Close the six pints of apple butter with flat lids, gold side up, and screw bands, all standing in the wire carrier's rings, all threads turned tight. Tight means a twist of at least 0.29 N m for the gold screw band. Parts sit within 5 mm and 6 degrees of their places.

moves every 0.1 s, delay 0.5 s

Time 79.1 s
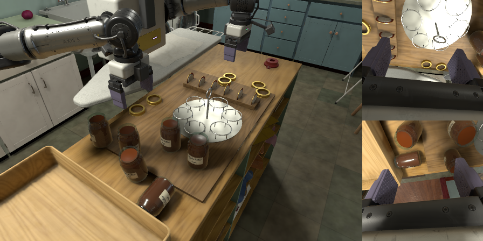C539 R464592392500600500556500583094e384562401 L544593462500600500444500417094e559560541

hold
R500498500 L500498500
R500494500e500494500 L500494500e500494500
R500488500e500488500 L500488500e500488500
R500483500e500482500 L500483500e500482500
R500479500e500480500 L500479500e500480500
R500474500e501477500 L500474500e499476500
R500474500e501477500 L500474500e499477500
R500478500e500479500 L500478500e500479500
R500480500e500480500 L500481500e500480500
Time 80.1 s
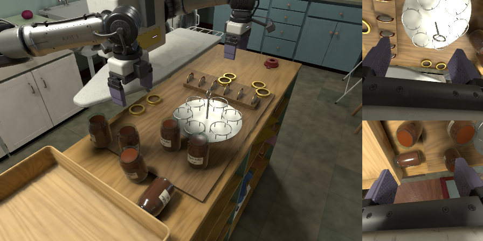C539 R464589392500600500556500583094e384557401 L544589462500600500444500417094e559556541

R500481500e500480500 L500481500e500480500
R500480500e500479500 L500479500e500480500
R500480500e500479500 L500480500e500480500
R500480500e500480500 L500481500e500480500
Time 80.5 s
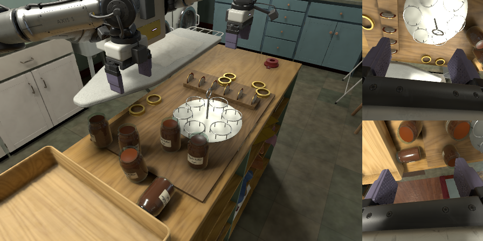C539 R464579392500600500556500583094e384548401 L544579462500600500444500417094e559546541

R500480500e500480500 L500480500e500480500
R500480500e500480500 L500480500e500480500
R500481500e500481500 L500481500e500480500
R500480500e500481500 L500480500e500481500
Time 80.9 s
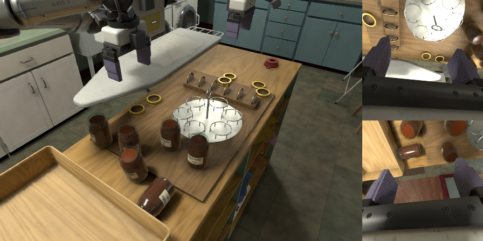C539 R464570392500600500556500583094e384539401 L544571462500600500444500417094e559538541

R500481500e500481500 L500481500e500481500
R500481500e500481500 L500481500e500481500
R500482500e500481500 L500482500e500481500
R500481500e500481500 L500480500e500481500
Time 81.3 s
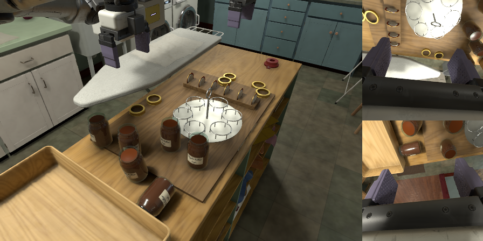C539 R464563392500600500556500583094e384533401 L544563462500600500444500417094e559531541

R500481500e500481500 L501481500e500481500
R500481500e500481500 L500481500e500481500
R500483500e500481500 L500483500e501482500
R500486500e499482499 L500486500e501483500
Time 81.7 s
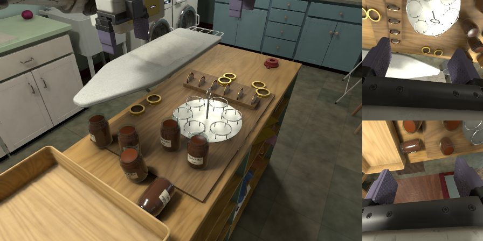C539 R464555392500600500556500583094e384525401 L544556462500600500444500417094e559523541

R500491500e499488499 L500492500e501489500
L500497500
R500500500
hold
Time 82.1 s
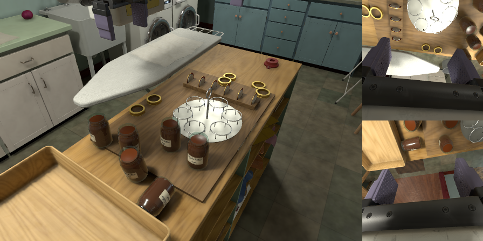C539 R464546392500600500556500583094e384515401 L544546462500600500444500417094e559514541

hold
hold
B500498500
B500489500
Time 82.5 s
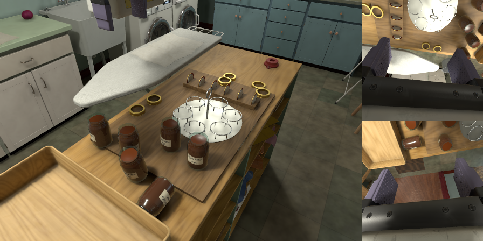C539 R464543392500600500556500583094e384512401 L544544462500600500444500417094e559511541

B500474500
B500459500
B500447500
B501440501
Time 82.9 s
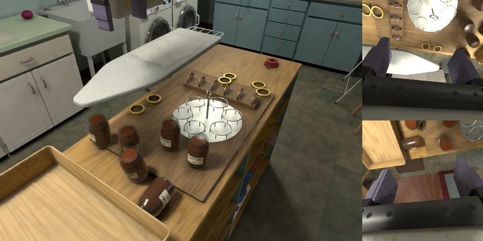C539 R464543392500600500556500583094e384512401 L544544462500600500444500417094e559511541

B501437501
B500440500
B500448500
B500459500
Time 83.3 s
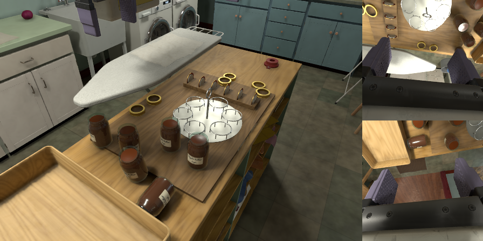C539 R456543380500600500556500583094e376512388 L536544449500600500444500417094e551511529

B500473500
hold
hold
hold
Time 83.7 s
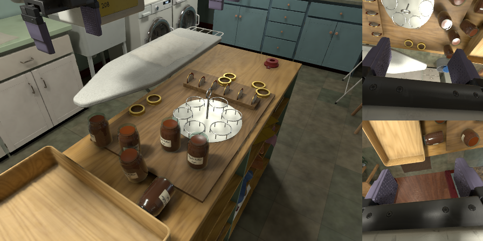C539 R442543359500600500556500583094e362512368 L522544429500600500444500417094e537511508

hold
hold
hold
hold
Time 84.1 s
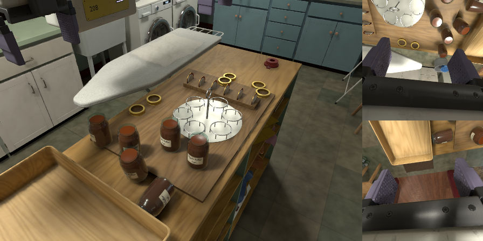C539 R438543353500600500556500583094e358513361 L518544422500600500444500417094e533511502

hold
R498503499500500501500
R496508498499499502500
R493514496498498504500
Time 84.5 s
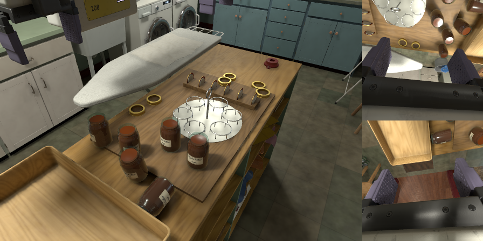C539 R438543354500600500556500583094e359512362 L519544423500600500444500417094e534511503

R490519495497498506500
R486525493497498508500
R482529492496496510500
R479533492495495512500
R477534492495494513500
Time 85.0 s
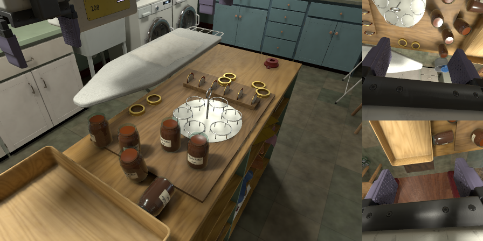C539 R437546353497600499554503584094e358514362 L519544423500600500444500417094e533511502

R476536492494492513500
R475535491493490514500
R475532491493488515500
R477528490492486515500
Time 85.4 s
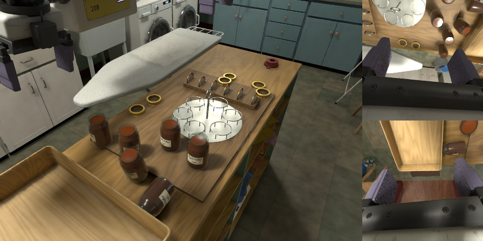C539 R430558350484598492549515586094e356518362 L519544423500600500444500417094e533511502

R480525489491484515500
R485520488490481514500
R491514487490478514500
R496509486489476515500
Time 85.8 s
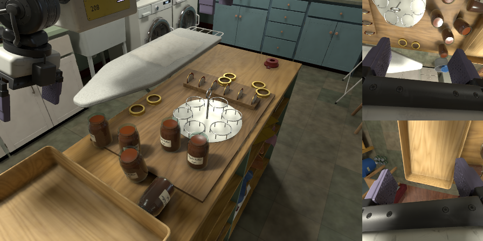C539 R420572346466592480532531589094e354524362 L519544423500600500444500417094e533511502

R501504485488475516500e504507497
R505500485487474517500
R509498487487473517500
R514495490487472518500
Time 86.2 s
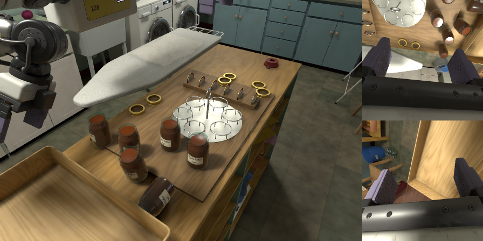C539 R413581341457580458500547588094e353527362 L519544423500600500444500417094e533511502

R516494493486472520500e505504497
R518493496485472520500e505505498
R520491501484473520500e506506498
R523490505483474520500e507505497
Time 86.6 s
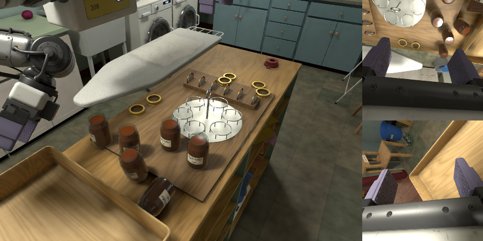C539 R415582335461559429457556571094e355529361 L519544423500600500444500417094e534511502

R523492510483475520500e508508498
R523494514483476518500e506508498
R522497517483477516500e504509498
R521501520483477513500e502510499 Le500499500
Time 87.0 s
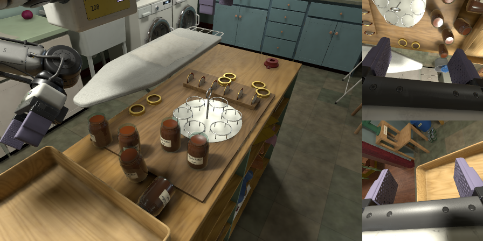C539 R422579334481533408420549534094e358531360 L519544423500600500444500417094e533511502

R518507524485477510500e498512501
R515513527487476507500e496513502
R512518529489476505500e493513502
R508523532492475505500e491513504
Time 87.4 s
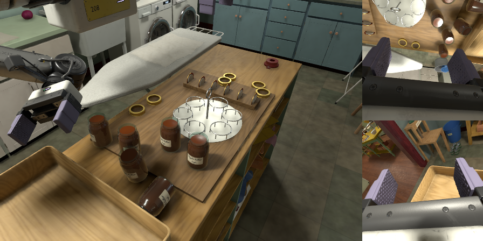C539 R430576338505511401405531498094e360533359 L519544423500600500444500417094e533511502

R504527535495475504500e489514505
R500529539497474504500e487512506
R496531541498474504500e486512507
R492530543499475505500e485509507
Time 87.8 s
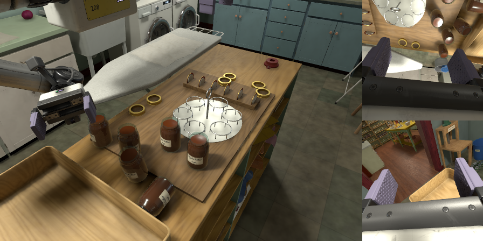C539 R438581350542492409410513458094e359539359 L519544423500600500444500417094e533511502

R489529545500476505500e486509507
R486527546501476506500
R483525546501477506500
R481522545501479506500
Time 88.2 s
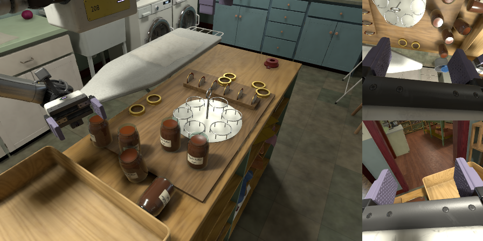C539 R438593366572491431431504428094e355544361 L519543423500600500444500417094e533511502

R479520543501480506500
R478518541501481506500e486501507
R478516538501483506500
R479514535501484506500
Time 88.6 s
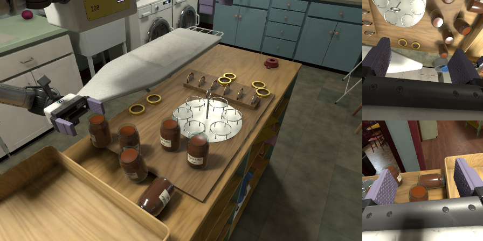C539 R433604385591498458458500409094e350547364 L519544423500600500444500417094e533511502

R480511531502486505500
R480510528502488505500
R482508524501489504500
R486506520500491503500
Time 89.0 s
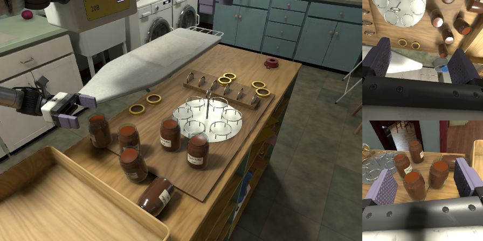C539 R424611402599506484484498401094e345548366 L519544423500600500444500417094e533511502

R489504515500493502500
R492503512501495502500
R494502507501497501500
R497501503500498501500
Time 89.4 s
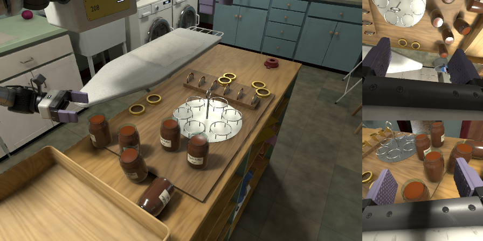C539 R416616414599513502502499400094e343548367 L519544423500600500444500417094e533511502

hold
R500500500500500500500
hold
hold
